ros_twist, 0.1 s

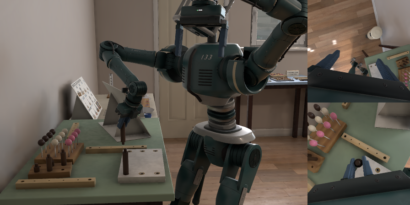R 333 -248 155, 8 -52 -85, -99 -13 -1, 21. L 451 352 508, 20 8 -98, 42 -91 1, 110. Base. Camera 1102 1010 567, -59 -78 -21, -80 60 -2

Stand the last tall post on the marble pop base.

right_twist: {linear: {x: -0.043, y: 0.007, z: -0.076}, angular: {x: -0.02, y: -0.02, z: -0.10}}
right_gripper: {position: 0.014}
left_twist: {linear: {x: 0.000, y: 0.000, z: 0.000}, angular: {x: 0.00, y: 0.00, z: 0.00}}
left_gripper: {position: 0.110}
cmd_vel: {linear: {x: 0.000, y: 0.000}, angular: {z: 0.00}}
